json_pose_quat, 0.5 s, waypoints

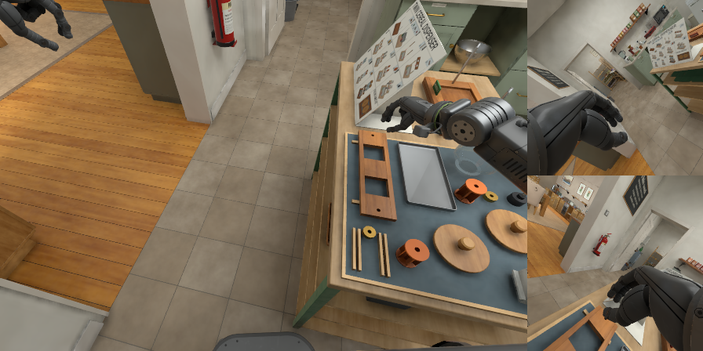R 595 -338 157, 34 20 -92, 93 9 36, 16, tips 13 25 104, 20 53 106, 5 53 105, -8 34 56, -18 33 50. L 572 330 383, 36 -11 -93, -79 50 -36, 16, tips 13 -25 105, 20 -53 105, 5 -54 106, -8 -34 55, -18 -33 50. Base. Head -2 52. Camera 128 -3 560, 61 -2 -79, -4 -100 0
{"right": {"position": [0.595, -0.338, 0.157], "rotation": [0.062, 0.647, 0.737, 0.188], "gripper": 0.016, "thumb": [0.013, 0.025, 0.104], "index": [0.020, 0.053, 0.106], "middle": [0.005, 0.053, 0.105], "ring": [-0.008, 0.034, 0.056], "little": [-0.018, 0.033, 0.050]}, "left": {"position": [0.572, 0.330, 0.383], "rotation": [0.131, -0.483, 0.855, -0.138], "gripper": 0.016, "thumb": [0.013, -0.025, 0.105], "index": [0.020, -0.053, 0.105], "middle": [0.005, -0.054, 0.106], "ring": [-0.008, -0.034, 0.055], "little": [-0.018, -0.033, 0.050]}, "base": [0.000, 0.000, 0.000], "head": [-0.035, 0.911]}

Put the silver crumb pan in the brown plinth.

{"right": {"rotation": [0.075, 0.536, 0.830, 0.134], "gripper": 0.022, "thumb": [0.013, 0.022, 0.104], "index": [0.020, 0.056, 0.106], "middle": [0.005, 0.056, 0.105]}, "left": {"position": [0.572, 0.330, 0.382], "gripper": 0.017, "thumb": [0.013, -0.024, 0.105], "middle": [0.005, -0.053, 0.106]}}
